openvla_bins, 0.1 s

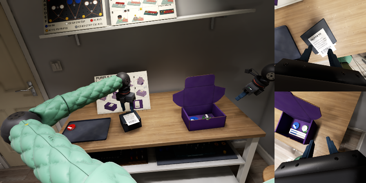R 605 32 899, -25 60 76, 82 -29 49, 40. L -58 115 969, 12 87 47, 89 11 -44, 52. Base. Camera 675, -11 -88 -45

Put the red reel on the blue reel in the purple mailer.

128 128 128 128 128 128 93 106 131 132 130 136 132 120 128 128 128
